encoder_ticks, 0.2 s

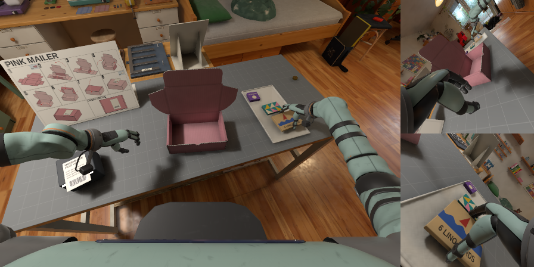R joints 27 42 -10 65 78 -64 -13, 546 -403 32, 2 0 -100, 92 38 2, 81, tips 13 -11 103, 18 84 105, 4 84 105. L joints 40 90 -71 129 58 -17 22, 351 240 127, 11 -13 -98, -63 75 -17, 30, tips 13 -18 105, 18 -60 105, 4 -60 105. Torso joints 348. Base. Head 0 55. Camera 83 0 625, 54 0 -84, 0 -100 0
2350,2521,1936,2792,2938,1323,1902,81,13,-11,103,18,84,105,4,84,105,2502,3069,1237,3518,2704,1856,2302,30,13,-18,105,18,-60,105,4,-60,105,348,0,0,2048,2049,2673

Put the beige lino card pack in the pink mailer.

2353,2561,1939,2865,2972,1256,1967,67,13,6,107,17,75,107,4,78,105,2502,3070,1237,3518,2703,1857,2302,30,13,-18,105,18,-60,105,4,-60,105,348,0,0,2048,2049,2673
